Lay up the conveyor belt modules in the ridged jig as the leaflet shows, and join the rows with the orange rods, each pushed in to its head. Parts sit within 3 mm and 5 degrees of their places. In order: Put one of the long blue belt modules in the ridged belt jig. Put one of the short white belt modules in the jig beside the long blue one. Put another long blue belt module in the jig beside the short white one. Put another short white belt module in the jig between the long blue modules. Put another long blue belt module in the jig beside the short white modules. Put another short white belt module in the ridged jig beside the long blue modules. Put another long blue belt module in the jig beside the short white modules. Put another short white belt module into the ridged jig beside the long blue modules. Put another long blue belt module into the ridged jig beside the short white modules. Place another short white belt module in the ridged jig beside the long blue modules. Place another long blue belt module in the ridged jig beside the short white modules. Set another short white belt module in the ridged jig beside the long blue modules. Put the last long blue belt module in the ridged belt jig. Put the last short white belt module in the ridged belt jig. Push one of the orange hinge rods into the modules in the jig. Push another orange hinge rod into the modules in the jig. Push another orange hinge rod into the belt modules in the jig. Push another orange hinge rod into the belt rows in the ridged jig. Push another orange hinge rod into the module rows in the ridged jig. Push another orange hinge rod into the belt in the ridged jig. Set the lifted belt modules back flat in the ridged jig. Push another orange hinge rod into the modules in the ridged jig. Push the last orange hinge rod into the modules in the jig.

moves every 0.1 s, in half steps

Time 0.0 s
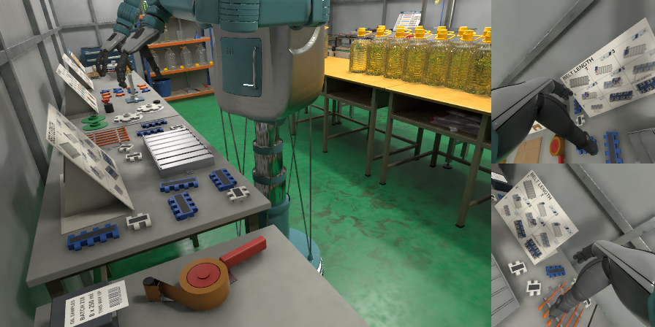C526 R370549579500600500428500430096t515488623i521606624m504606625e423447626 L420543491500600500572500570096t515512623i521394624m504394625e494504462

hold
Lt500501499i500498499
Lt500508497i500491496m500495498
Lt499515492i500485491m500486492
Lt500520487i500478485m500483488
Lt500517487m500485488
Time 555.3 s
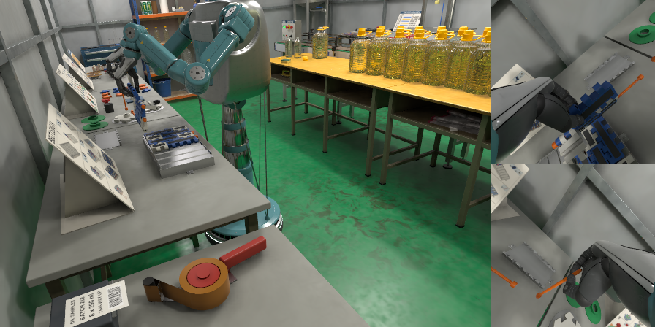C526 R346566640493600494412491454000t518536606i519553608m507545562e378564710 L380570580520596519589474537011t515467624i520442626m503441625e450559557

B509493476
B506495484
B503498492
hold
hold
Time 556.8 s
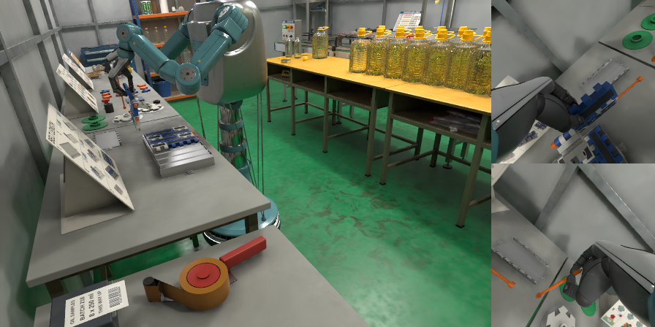C526 R342566645493600495410491458000t518536606i519553608m507545562e377564715 L374570584521596518591474533011t515467624i520442626m503441625e441559559

hold
hold
L497498499
L493502499e499490492
L486506497e497486488
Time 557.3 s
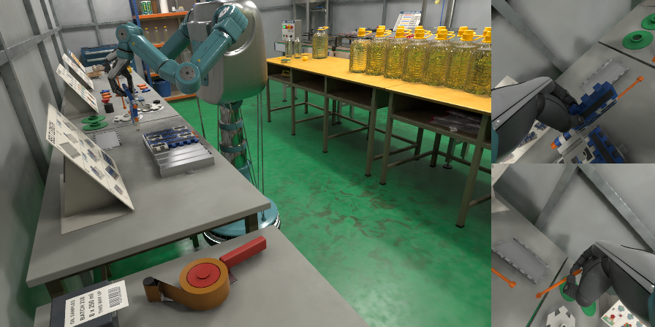C526 R342566645493600495410491458000t518536606i519553608m507545562e377564715 L373571584521596518591474533011t515467624i520442626m503441625e441558559

L481510495497500499500e494486492
L477514497e491490500
L475514498
L480518498498500501500
L484520498497500499500
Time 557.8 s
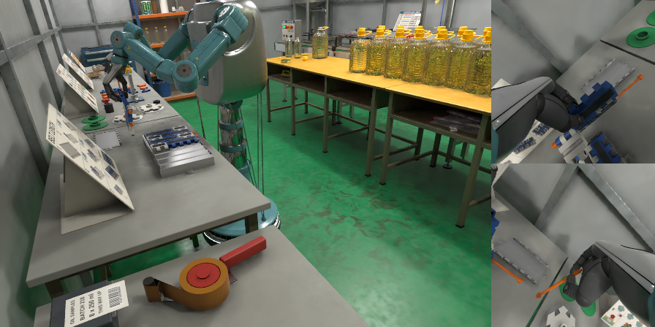C526 R342566645493600495410491458000t518536606i519553608m507545562e377564715 L367576583521596516590474534011t515467624i520442626m503441625e439556559

L488524498497500499500
L493524499
L497526499498500501500
L498526501497502499500
L500526500m501507497
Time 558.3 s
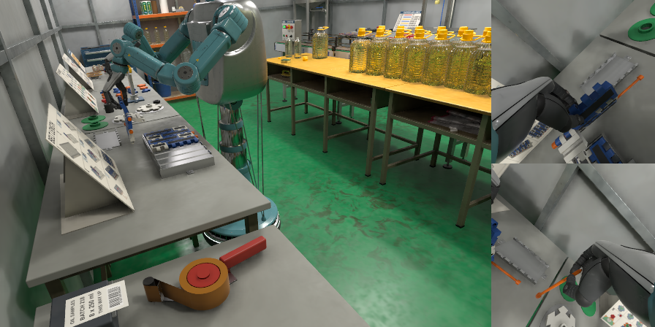C526 R342566645493600495410491458000t518536606i519553608m507545562e377564715 L366583582522596515590474534011t515467624i520442626m503441625e440558560

L500526500497500499500
L500526500
L500522500
L500514500
L500506500
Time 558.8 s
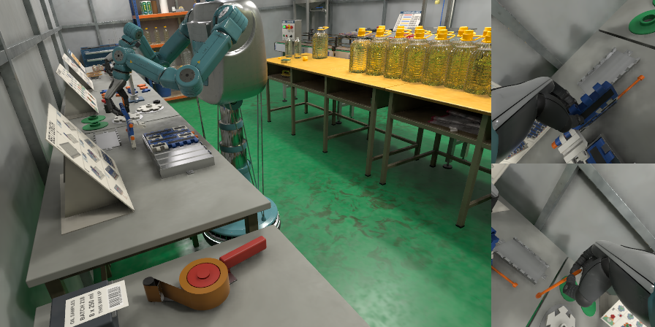C526 R342566645493600495410491458000t518536606i519553608m507545562e377564715 L366590582523596513590474534011t515467624i520442626m504441625e442561561

hold
hold
hold
R512504502 L500498500
R525508502497498499500 L500500500
